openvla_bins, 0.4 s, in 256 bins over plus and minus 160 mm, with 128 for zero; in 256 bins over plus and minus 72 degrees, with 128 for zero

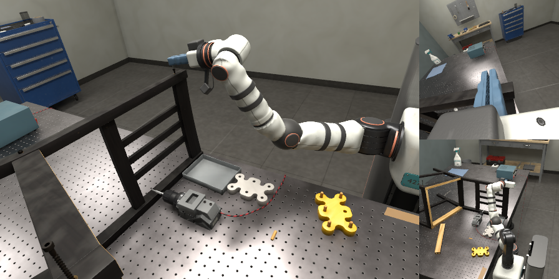R -106 -231 811, -81 -7 59, 54 -50 68, 3. Camera 627, -10 -82 -56

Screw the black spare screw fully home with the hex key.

126 128 127 133 149 140 0
